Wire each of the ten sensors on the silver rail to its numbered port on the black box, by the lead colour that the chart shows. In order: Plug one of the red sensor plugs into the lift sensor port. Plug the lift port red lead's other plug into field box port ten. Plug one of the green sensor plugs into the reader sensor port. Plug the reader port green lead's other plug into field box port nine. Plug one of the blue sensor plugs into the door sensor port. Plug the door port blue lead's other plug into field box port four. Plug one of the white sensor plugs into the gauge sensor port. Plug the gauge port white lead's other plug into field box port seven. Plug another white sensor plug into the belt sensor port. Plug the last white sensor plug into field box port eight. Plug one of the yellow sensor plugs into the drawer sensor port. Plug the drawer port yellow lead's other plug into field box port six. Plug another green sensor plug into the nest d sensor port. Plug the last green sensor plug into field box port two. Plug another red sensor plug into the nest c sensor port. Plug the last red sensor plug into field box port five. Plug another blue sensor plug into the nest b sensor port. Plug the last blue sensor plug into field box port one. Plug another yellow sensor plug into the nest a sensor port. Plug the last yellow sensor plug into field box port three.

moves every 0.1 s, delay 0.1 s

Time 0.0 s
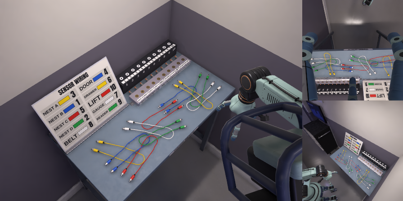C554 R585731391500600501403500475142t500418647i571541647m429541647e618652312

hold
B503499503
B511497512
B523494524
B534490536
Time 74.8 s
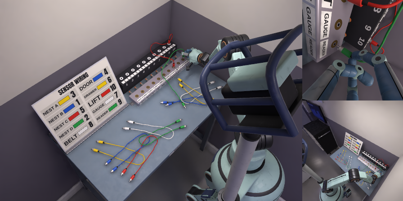C554 R552795554446546571481412543014t500528601i506503643m491504643e589696459

hold
hold
hold
hold
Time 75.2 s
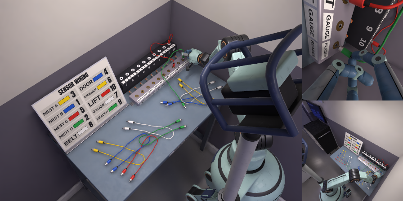C554 R552796554446546570481412544014t500528601i506503643m491504643e589697459

R500502500502500500500
R500503500504500500500
R500504500
R500504500
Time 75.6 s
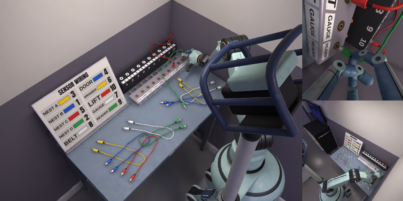C554 R552797554446544572481411541014t500528601i506503643m491504643e588697459

R500504500
R500506499
R501508499
R501509499
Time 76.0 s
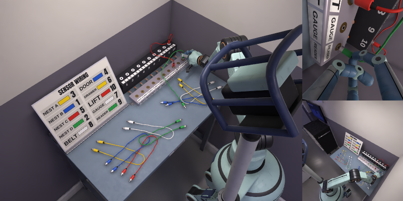C554 R552798554446543572482410540015t500528601i505505644m491506644e588699460

R501511499
R500512499
R501513498499500500500t500500502
R501514498t500499500i487490491m513490492
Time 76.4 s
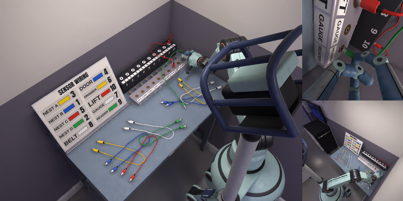C554 R552800554446543572482410539019t500528601i505510644m491511645e588700461

R501516499t500500499i487488490m513487491
R501517499i486488490m513488491
hold
hold
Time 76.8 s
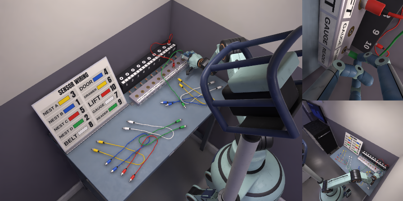C554 R553802553445541573483409538028t500528600i506517645m492518645e589702462

R500509500
R499505500
R499499501
R499495502
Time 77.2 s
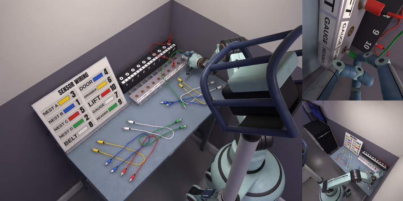C554 R552801553445542573482410539025t500528600i506514645m492516645e589702462

R499495502
R499497501t500500502i486493491m514493491
R500499500t500500501i486496492m514496492
Rt500500499i486498492
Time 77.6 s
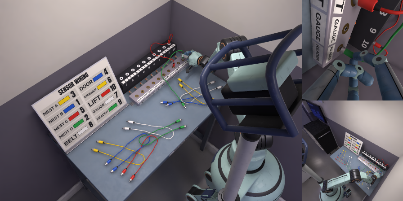C554 R552799554446543572482410540016t500528601i505506644m491508644e588700461

Rt500500499
hold
Rt500500501
R500500500
R500497500
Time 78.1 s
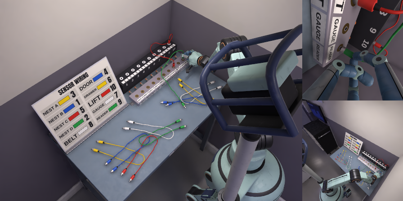C554 R552799554446543572482410540016t500528600i505506644m491508644e588700461

R500495500
R500494500
R500493500
hold
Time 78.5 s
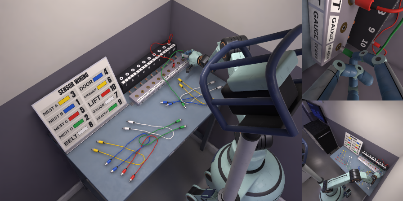C554 R552797554446543572482410540014t500528601i505505644m492506643e589698460

hold
hold
hold
R501501499502498501500
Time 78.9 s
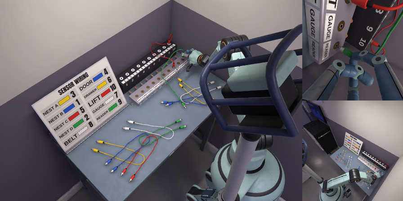C554 R552796554446543572482410540014t500528601i505505644m492506643e589698460

R501502499505495503500
R502503499507493504500
R502503498507493504500
R502504499504495502500
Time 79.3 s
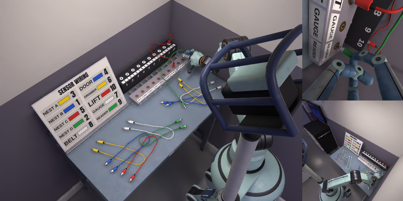C554 R553797553439536571483407532014t500528601i505505644m492506643e591701462

R501504500
R500505499
R500505499
R500506499
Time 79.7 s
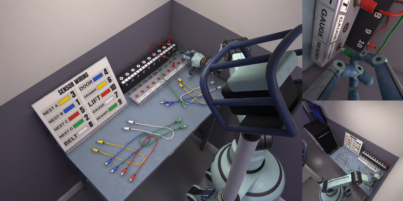C554 R553799553436533569483406529016t500528601i505506644m492508644e592704464

R500507499
R500508499
R500509499t500500501
R500509500i486494491m512493492
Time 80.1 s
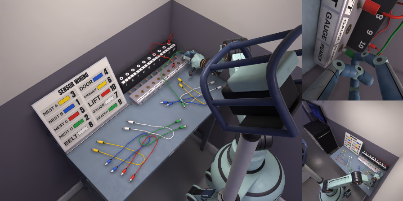C554 R553800553436533570483406529019t500528601i505509644m492511644e592705464

R500510500m512491492
R500510499i487491491
R500511499t500500499m512488492
R500512499t500500498i487489491
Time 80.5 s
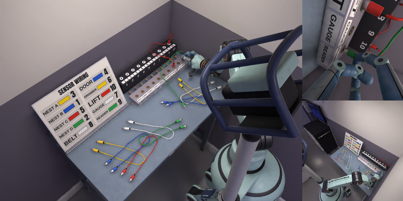C554 R553802552436532570483406528022t500528602i505512645m493514644e592706465

R500511500
R500513499
R500514499
hold
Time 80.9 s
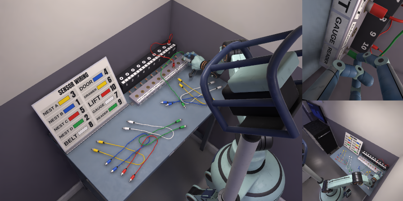C554 R553803552436532570484405528025t500528600i506514645m493516645e592708466

hold
hold
hold
hold
R499510500
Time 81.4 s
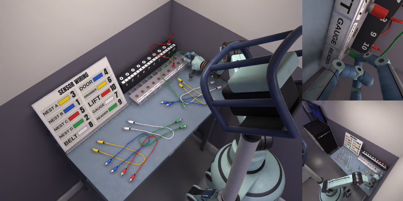C554 R554803552436531570484405528027t500528600i506516646m493519645e593708466

R499507501
R499503501
R498497502
R498494502
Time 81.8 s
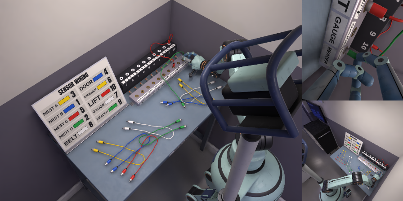C554 R553802552436532570483405528023t500528600i506512645m493515645e593707465

R498494501
R499496500
Rt500500502i487498492m512495493
Rm512497493
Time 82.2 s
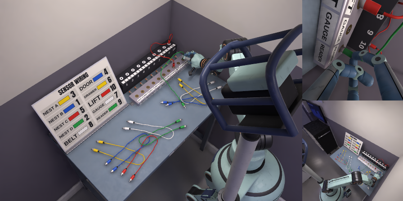C554 R553800553436533569483406529014t500528600i505504644m492506643e592705464

Rt500500502
hold
Rt500500499i506504501m496503499
Rt500500498i508505499m492505499
hold
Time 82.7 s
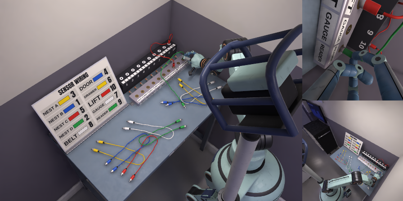C554 R553800553436534569483406530014t500528602i505504644m492506643e592705464

Ri510505501m490505501
Ri505502503m497500503
Rt500500501i502500503m500498503
Rt500500502
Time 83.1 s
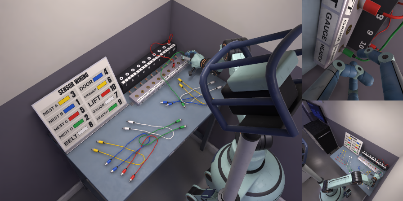C554 R553800553436534569483406530029t500528600i515510644m483512643e592705464

R500500500m502498502
hold
hold
R499500501
R498500502
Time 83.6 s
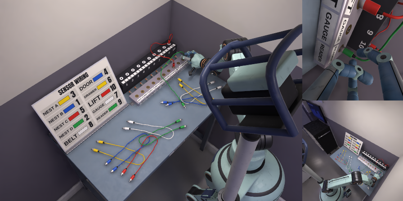C554 R553800553436534569483406530027t500528602i515509646m485509647e592705464

Ri500500501
R499500501
hold
hold
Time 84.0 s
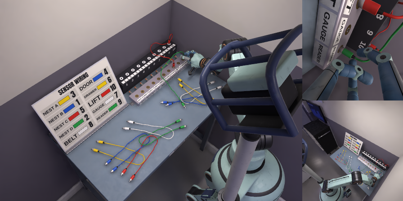C554 R552800553436534569483406530027t500528602i515509647m485509647e592705464

hold
Ri485491493m515491493
Ri483490490m517490490
Ri484490490m516490490
Ri484491488m516491488
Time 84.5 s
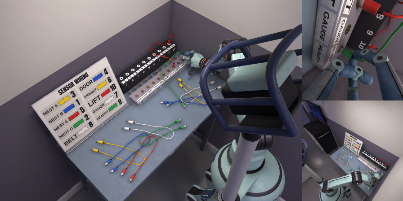C554 R552800554436533569483406530015t500528602i507504643m491505644e592705464

Ri484493488m517493488
Ri483495488
hold
Rm517495489
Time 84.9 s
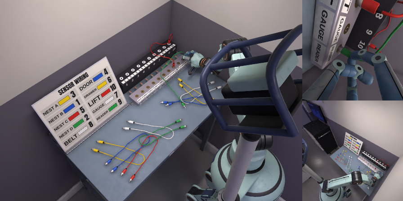C554 R552799554436533570483406529013t500528602i506501642m491502643e592705464

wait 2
R500502500
R500502500499500500500
R500504499
R500507499
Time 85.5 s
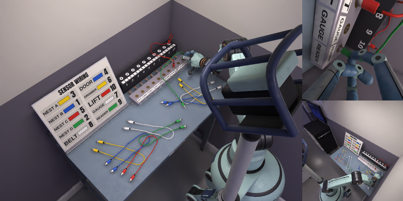C554 R552799554436533569483406529013t500528602i506501642m491502643e592705464

R500509499
R501510499
R501511499
R500512499
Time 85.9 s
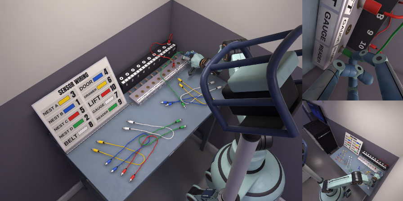C554 R553800553436533570483406529015t500528602i506505642m492506644e592706465

R500511499i483490487
hold
R499506500
R498503501t500500499
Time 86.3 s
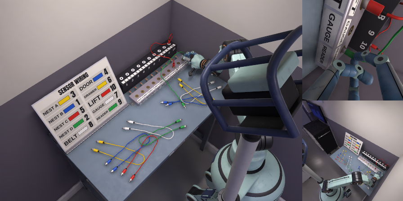C554 R553801553436532570484406529018t500528602i506508643m492509644e592707465

R498500501t500500498
R498498501i483490487m517490488
R499498500
R499498500
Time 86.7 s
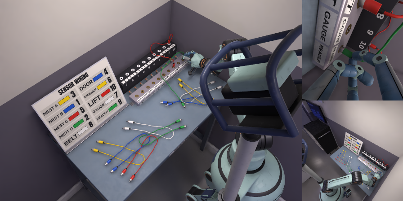C554 R552800554436533569483406529014t500528601i506503642m491504643e592705464

hold
hold
hold
hold
Rt500500502i504503501m500502498
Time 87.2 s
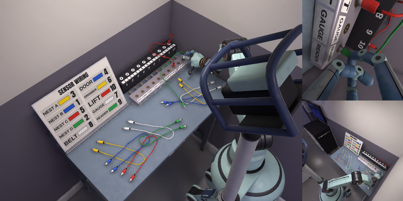C554 R552799554436534569483406530013t500528600i505501641m491502643e592705464

Rt500499500i509505501m492505499
Ri508505499
Rt500500499i509505501m492504499
Ri506505504m495503503
